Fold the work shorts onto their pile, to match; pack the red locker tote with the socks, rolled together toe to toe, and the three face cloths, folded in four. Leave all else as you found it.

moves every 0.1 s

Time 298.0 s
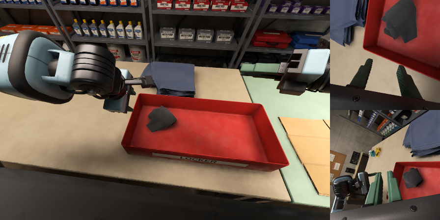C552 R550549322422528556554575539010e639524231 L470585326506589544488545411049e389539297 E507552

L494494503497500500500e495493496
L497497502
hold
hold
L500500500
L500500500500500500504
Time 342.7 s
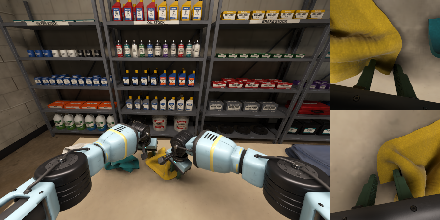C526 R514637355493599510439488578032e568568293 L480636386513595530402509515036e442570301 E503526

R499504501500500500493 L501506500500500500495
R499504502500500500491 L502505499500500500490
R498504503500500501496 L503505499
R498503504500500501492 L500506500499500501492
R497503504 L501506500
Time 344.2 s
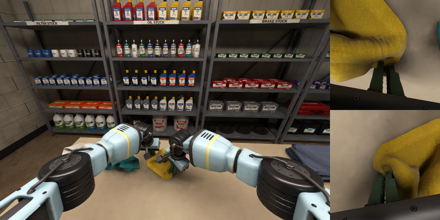C526 R512637357492599510439487578004e565568294 L483636385513595530402509515008e444569301 E503526

hold
hold
hold
R501499500 L501500498
R501493500 L501494496
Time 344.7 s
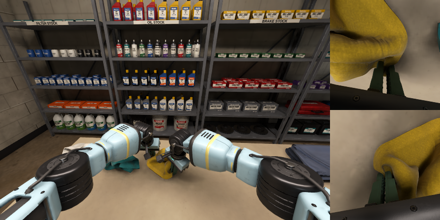C526 R512636357492599510439487578004e565568293 L483636385513595530402509515008e443569301 E503526

R502485500 L500484495
R502479499 L500476492
R503478497500502500500 L500475490499495499500
R504480497499505501500 L500478489497490498500
R506482497498506502500 L500480489495488497500
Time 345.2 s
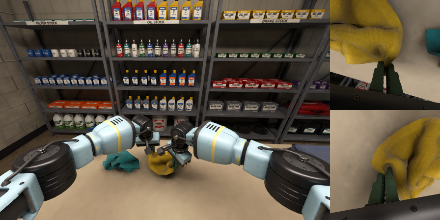C526 R514626356492599510442487581004e569562294 L483624380512595528401511505007e433563302 E503526

R507482495498506502500 L500482489495487496500
R507483494499506502500 L501484488495486496500
R508485493499507502500 L501484488495485497500
R509486493498507502500e516490498 L501485488495485497500
R509487492498506502500 L501486488496486496500
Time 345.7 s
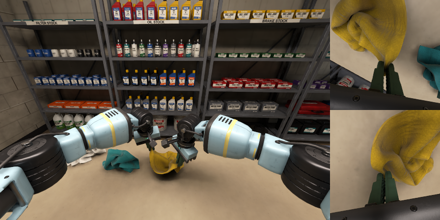C526 R518618352489599509451487586004e577558293 L484616374511596524403516481007e428558302 E503526

R509487492499506502500 L500487487496486496500
R510486492499507502500 L501487487495486496500
R510487491498507502500 L501487487495486497500
R510487491498507502500 L501487487495486497500
R509485492499507502500 L501486487495485496500
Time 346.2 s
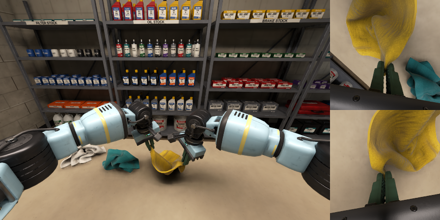C526 R523610348487599508463488592004e586554291 L484608367512597519413520455007e423555302 E503526

R509484492499506502500 L501486486495485496500
R508485492498506502500 L500485486495486497500
R508484493497507502500 L501484486495487497500
R508483493497507502500 L501483486494486497500
R508482493497507502500 L500483485494486497500
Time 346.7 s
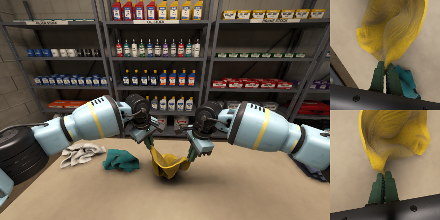C526 R528600343484598507475490596004e593550288 L484599359514598513432519429006e419551301 E503526

R508483492497507502500 L500483484494486497500
R508482492498507502500 L500483484494486496500e492490498
R507482492498506503500 L500483484494486496500
R507482492497506503500 L500483484494486497500
R508483492497507502500 L501483483494487497500
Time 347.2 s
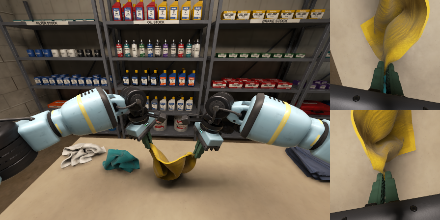C526 R532591339480598504487493599003e598547286 L484590350517598507454514413006e415547300 E503526

R508481492497507502500 L500482483494487497500
R507480492497507502500 L500482483494486497500
R507481492497507502500 L500482483494486497500
R507480493497507502500 L500481483494486496500
R507481492497506502500 L500482483494486497500
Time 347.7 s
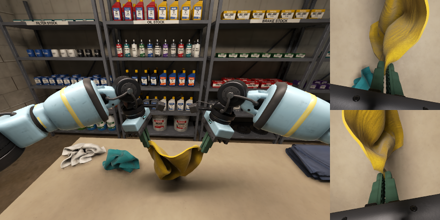C526 R536580335476597503500497600003e603543283 L484580341522597501478506403006e410544298 E503526

R506483493498505502500 L500484485494488497500
R505486494498505502500 L500487487495490497490
R504489496498504501500 L500491490497493498500
R503493497499503500500 L500493493498495499500
R501496499 L500496497498497500500
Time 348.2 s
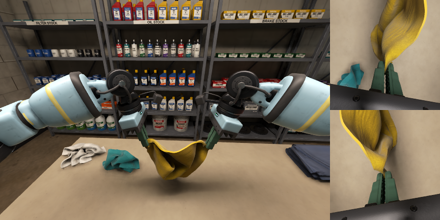C526 R538574332475597502507500600003e606540281 L484575336526597499493501400005e407542297 E503526

hold
hold
L500501500500499500500
hold
hold
